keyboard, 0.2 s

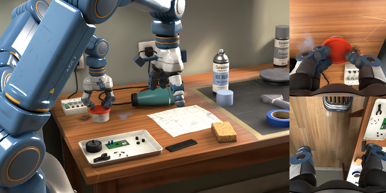R 45 416 1154, 0 100 0, -34 0 94, 115, tips 0 -72 116, 15 70 117, -15 70 117. L -194 648 1675, -2 100 0, -93 -2 -36, 28, tips 0 27 113, 16 -23 115, -15 -23 115. Camera 712, -1 35 94, 100 3 0

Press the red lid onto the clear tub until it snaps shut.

L> z3 thumb 0 1 1
